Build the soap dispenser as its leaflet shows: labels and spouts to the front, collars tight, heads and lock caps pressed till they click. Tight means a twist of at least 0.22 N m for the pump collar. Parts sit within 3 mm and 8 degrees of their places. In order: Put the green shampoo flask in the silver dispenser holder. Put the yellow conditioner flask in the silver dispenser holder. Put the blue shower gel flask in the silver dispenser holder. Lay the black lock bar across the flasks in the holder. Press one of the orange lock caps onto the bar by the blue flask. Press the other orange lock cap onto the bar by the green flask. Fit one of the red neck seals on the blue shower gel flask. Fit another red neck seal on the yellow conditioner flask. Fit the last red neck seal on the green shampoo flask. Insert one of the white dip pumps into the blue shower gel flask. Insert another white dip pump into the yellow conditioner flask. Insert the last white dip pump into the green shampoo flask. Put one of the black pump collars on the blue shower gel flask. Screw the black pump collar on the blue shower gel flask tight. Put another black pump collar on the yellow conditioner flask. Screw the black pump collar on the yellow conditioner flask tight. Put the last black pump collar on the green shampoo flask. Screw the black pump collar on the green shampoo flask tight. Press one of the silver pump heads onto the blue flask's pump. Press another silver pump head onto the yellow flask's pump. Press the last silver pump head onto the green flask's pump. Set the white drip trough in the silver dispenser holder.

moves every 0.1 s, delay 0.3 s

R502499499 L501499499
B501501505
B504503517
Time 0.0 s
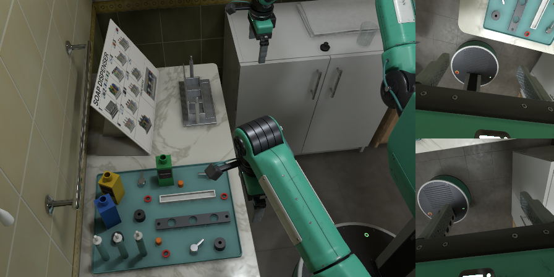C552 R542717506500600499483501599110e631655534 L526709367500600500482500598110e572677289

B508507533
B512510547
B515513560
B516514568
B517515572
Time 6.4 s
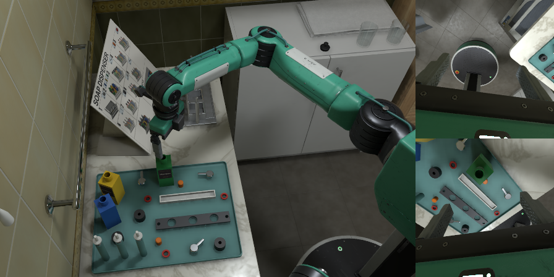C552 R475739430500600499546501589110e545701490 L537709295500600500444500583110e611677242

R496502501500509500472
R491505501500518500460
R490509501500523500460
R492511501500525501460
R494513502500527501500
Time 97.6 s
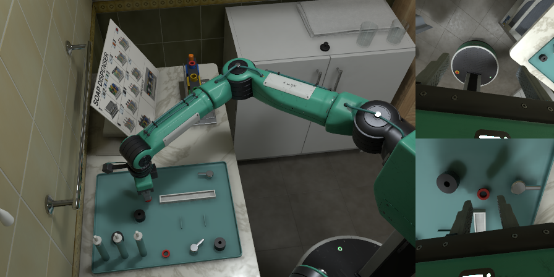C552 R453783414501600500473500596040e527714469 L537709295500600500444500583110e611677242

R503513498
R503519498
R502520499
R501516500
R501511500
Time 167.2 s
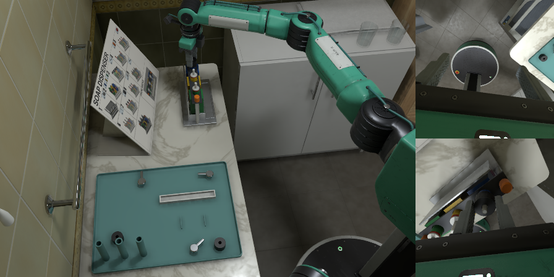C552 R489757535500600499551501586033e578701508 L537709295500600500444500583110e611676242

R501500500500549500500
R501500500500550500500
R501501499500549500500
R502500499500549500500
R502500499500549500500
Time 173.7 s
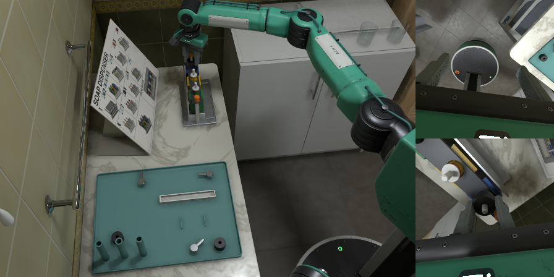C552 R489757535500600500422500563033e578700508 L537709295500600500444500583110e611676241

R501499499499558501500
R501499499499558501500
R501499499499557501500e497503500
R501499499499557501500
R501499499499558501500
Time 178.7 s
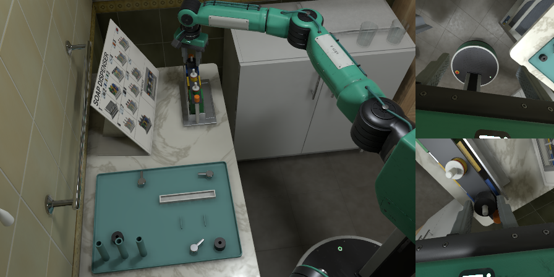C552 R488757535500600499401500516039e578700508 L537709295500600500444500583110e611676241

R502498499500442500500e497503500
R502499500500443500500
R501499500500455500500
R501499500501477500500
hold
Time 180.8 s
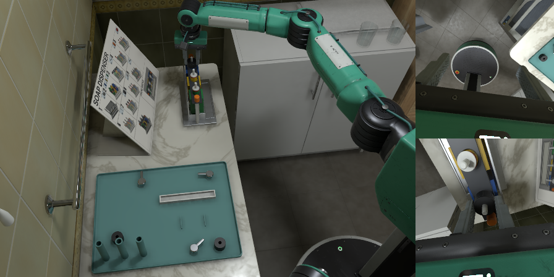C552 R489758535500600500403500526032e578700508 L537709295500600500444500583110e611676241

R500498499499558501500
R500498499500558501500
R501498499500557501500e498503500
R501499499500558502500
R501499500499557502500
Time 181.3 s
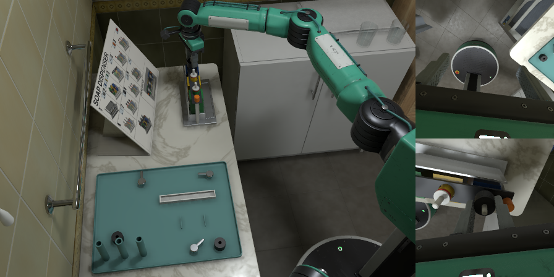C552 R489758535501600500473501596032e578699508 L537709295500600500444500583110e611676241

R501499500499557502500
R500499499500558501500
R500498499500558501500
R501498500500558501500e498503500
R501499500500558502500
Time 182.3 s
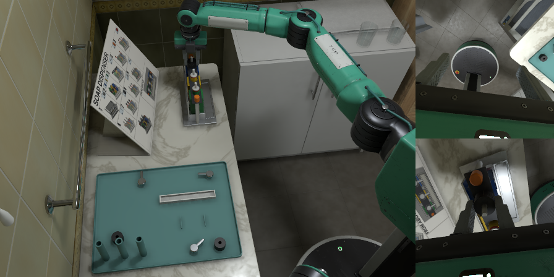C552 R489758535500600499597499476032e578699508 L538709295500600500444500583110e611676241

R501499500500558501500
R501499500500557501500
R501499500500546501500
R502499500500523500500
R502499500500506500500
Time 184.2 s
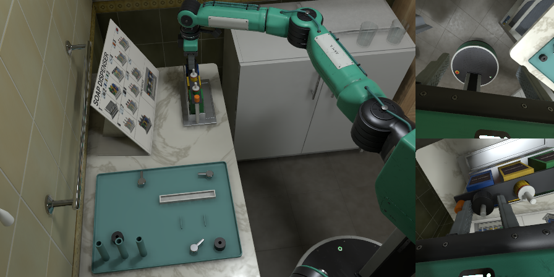C552 R489758535500600499499499400038e578699508 L537709295500600500443500583110e611676241

R501498499500452500500
R502499500500446500500e498505500
R502499500500446500500
R501499500500446500500
R501498499500446500500
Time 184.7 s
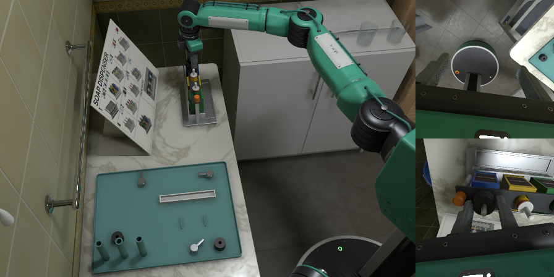C552 R489758535500600500555500416038e578699508 L537709295500600500444500583110e611676241

R501498499500446500500
R502498500500446500500
R502499500500447500500
R502499500501446500500e497503500
R501499500501446500500
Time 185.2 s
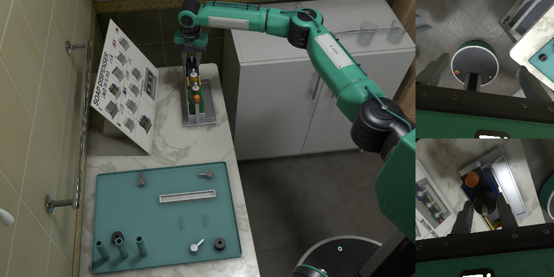C552 R488758535500600499600500499038e578699508 L537709295500600500444500583110e611676241

R501498500500458500500
R502498499500478500500
hold
hold
R501499500500501500484
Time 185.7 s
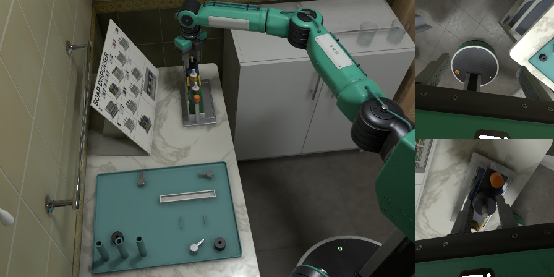C552 R488758535499600499573501569038e579699509 L537709295500600500444500583110e611676241

hold
hold
hold
R501499500500511500500
R501499500500532500500
R501499500500548500500
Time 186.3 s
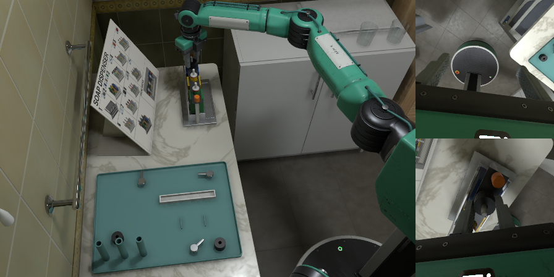C552 R489758535499600499573501569033e579699509 L537709295500600500444500583110e611676241

R501499499500552500500e498502499
R502499499500553501500
R502499499500553501500
R502499499499554501500
R501499499499554500500
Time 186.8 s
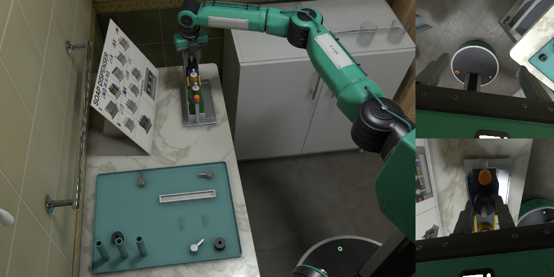C552 R488758535500600500600500508033e578699508 L537709295500600500443500583110e611676241

R501499499499549500500
R501499499499540500500e497504499
R501499499499530501500
R501499499499522501500
R501499499500515500500
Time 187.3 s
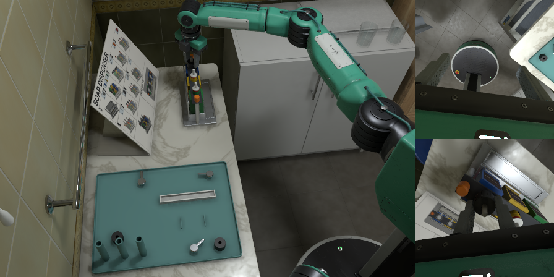C552 R489759535500600500567500426033e578699508 L537709295500600500444500583110e611676241

R501499499500511500500
R501499499500508500500
hold
hold
R502499499499501500514
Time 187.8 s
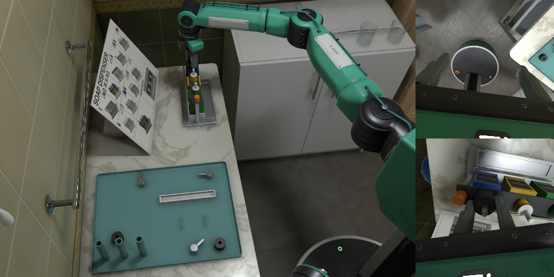C552 R488759535500600500542500409033e578699508 L537709295500600500444500583110e611676241

R502499499499501500506
hold
hold
R501497500
R501486500
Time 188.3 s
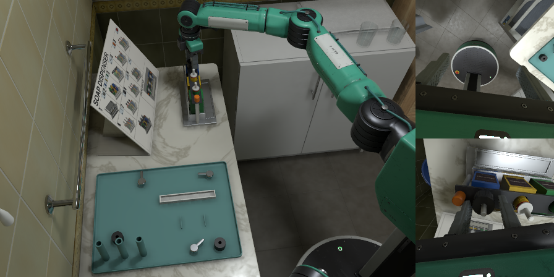C552 R488759535500600499540499408039e578699508 L538709295500600500443500582110e611676241

R502473498501499501500
R504465488501495501500
R506464476500490500503
R507471461500486500500
R508481449500483500503
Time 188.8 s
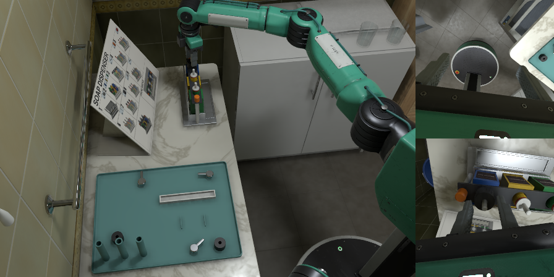C552 R489752534499600500540500409039e580698509 L537709295500600500444500583110e611676241

R509491442500481500500e508503503
R509497441499480499500
R509501440499478499500
R510504442500477499504
R510506441499476500500
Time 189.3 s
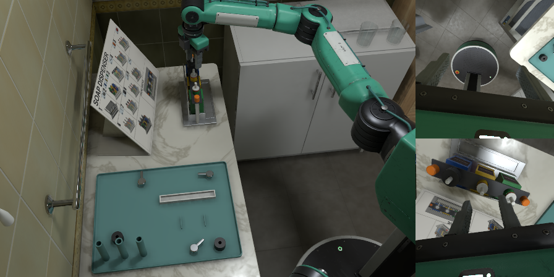C552 R492741511499600500564501424044e585698510 L537708295500600500444500583110e611676241

R510507440499476500500e493503498
R510509441499475500500e489503497
R509510442499474500504e485504496
R509510442499474500500
R509511442500474500500
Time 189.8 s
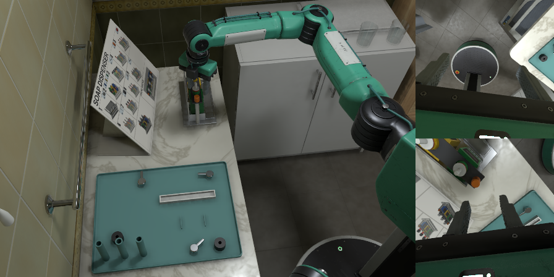C552 R496744481499600500590501456048e584698510 L538709295500600500443500582110e611677242

R510512443500474499500
R510512443500474499500
R509513443499474500500
R509513443499474500500
R509514444499475500500
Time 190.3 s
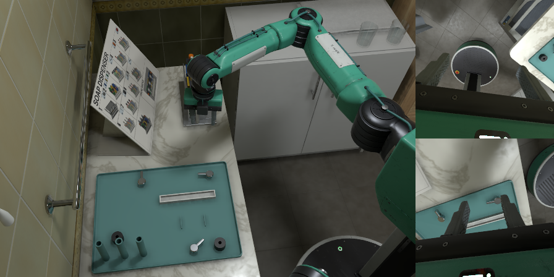C552 R499750451500600500600500502052e573698506 L537709295500600500443500583110e611676242

R510514444500475500500
R509515444500476500500
R509516444499476500500
R509517445499477500500
R509517445500478501500
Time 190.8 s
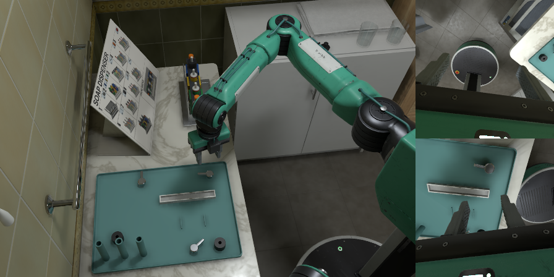C552 R503758422500600500588500547052e554700497 L537709295500600500444500583110e611676242

R509518445500480501500e460509463
R509519446499481500500
R508519449499483500500
R508521454500485500500
R507519464500488500500
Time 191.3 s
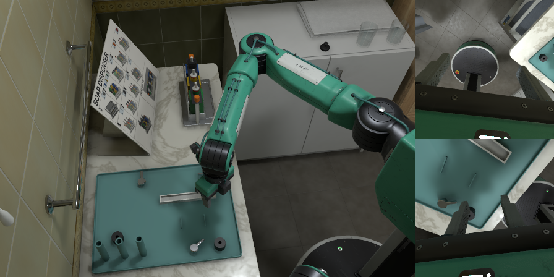C552 R507768393500600500564500577052e534705479 L537709295500600500444500583110e611676242

R505516477499492501500
R503509490
R502502497500499500500
R501498500500500500500
hold
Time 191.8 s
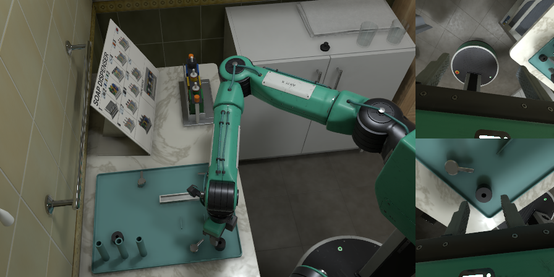C552 R509778374500600500545500589052e524710465 L537709295500600500444500583110e611676242

R501500500
R502507500
R503515500
R503521500
R502523500e498505496
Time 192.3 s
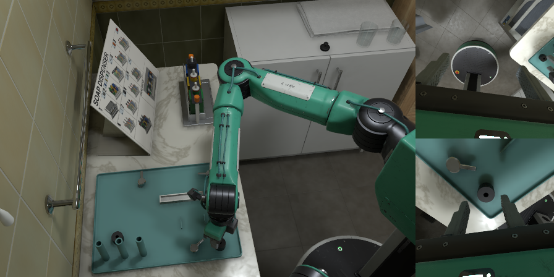C552 R509780374499600500545501589052e524710465 L537709295500600500444500583110e611676242

R502519500
R501512499500500500500
R501506500
hold
hold
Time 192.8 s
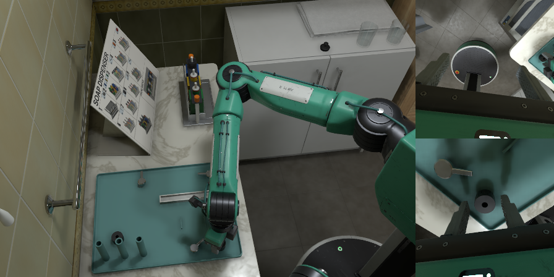C552 R510790374500600500545500589052e524713463 L537709295500600500444500583110e611676242

R502498499500500500471
hold
hold
R501499500
hold
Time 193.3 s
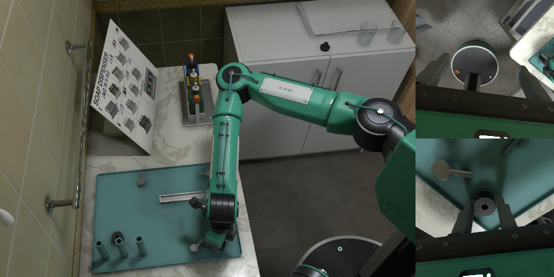C552 R510791374500600500545500589033e524713463 L537709295500600500444500583110e611676242

hold
R501487502500498500500
R500475506500495500500
R498467519500488501500
R497465532501481501500
R496467542501476500500
R495470546501474500500
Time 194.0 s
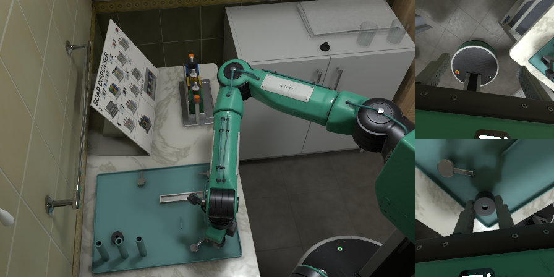C552 R509783377500600500538501593033e526710467 L537709295500600500444500583110e611676242

R494474547501473500500
R494476547501472500500
R495480544501472500500
R495481544501471500500
R495482542501471501500
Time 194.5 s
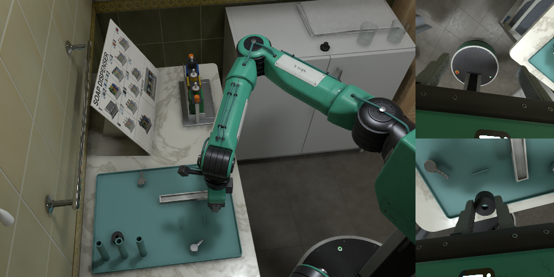C552 R506768401500600500492500600033e541703487 L537709295500600500443500583110e611676242

R495482542501471501500
R495484541501472500500
R496485541501471500500e525498516
R496485539501471500500e524500514
R495485540501471501500e524501513
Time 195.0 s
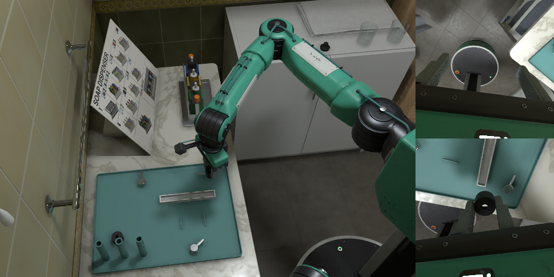C552 R503759423500600500443500582033e558699499 L537709295500600500444500583110e611676242

R495486540501471500500e522500511
R496487540501472500500
R496487539501472500500
R495488539501472500500
R495488541501471500500
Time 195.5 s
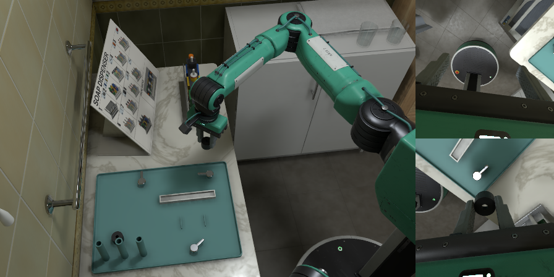C552 R501752444500600499410500543033e571699506 L537709295500600500444500583110e611676242

R495488541500471500500e514501505
R496488542500471501500e515502505
R496489542501471501500e512503504
R495489543501472501500
R495489545501472500500
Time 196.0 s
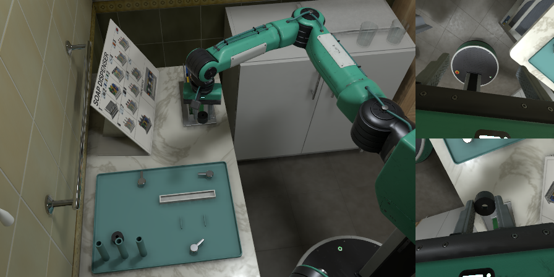C552 R498746466500600499400500493033e581699509 L537709295500600500443500583110e611676242

R494490547501471500500
R494491548501471500500
R494492550501472500500e499502500
R494493553501472500500
R494497554501473500500
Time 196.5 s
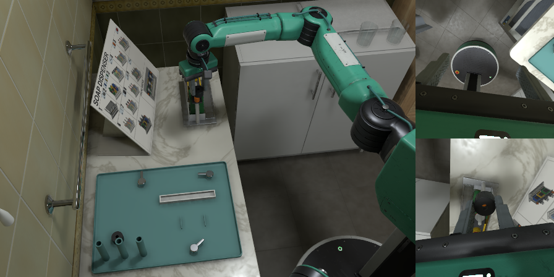C552 R494742489500600499417499445033e585699510 L537709295500600500444500583110e611676242

R494501553501475500500
R496510541501480501500
R497518527501486501500
R499522512501493500500
R500521503501497500500
